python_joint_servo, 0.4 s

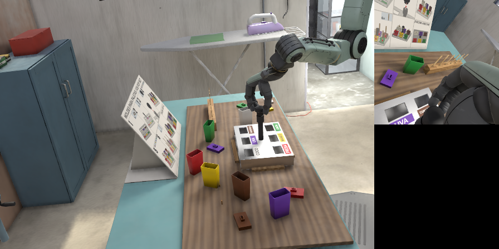R joints -62 9 99 -39 -108 83, 398 331 185, 0 -1 -100, 83 -55 0, 34, tips 20 29 149, 31 82 150, 8 83 150, -14 51 67. Torso joints 827. Base. Camera 102 1487 724, 41 -80 -44, -91 -40 -12
arm.servo_j([-1.080, 0.153, 1.733, -0.681, -1.883, 1.443])
arm.gripper.move(0.034)
arm.move_thumb(0.020, 0.029, 0.149)
arm.move_index(0.031, 0.082, 0.150)
arm.move_middle(0.008, 0.083, 0.150)
arm.move_ring(-0.014, 0.051, 0.067)
torso.move(0.827)
base.move(0.000, 0.000, 0.000)

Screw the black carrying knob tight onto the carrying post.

arm.servo_j([-1.004, -0.013, 1.930, -0.521, -1.528, 0.883])
arm.gripper.move(0.041)
arm.move_thumb(0.020, 0.026, 0.149)
arm.move_index(0.031, 0.086, 0.150)
arm.move_middle(0.008, 0.086, 0.150)
arm.move_ring(-0.014, 0.048, 0.074)
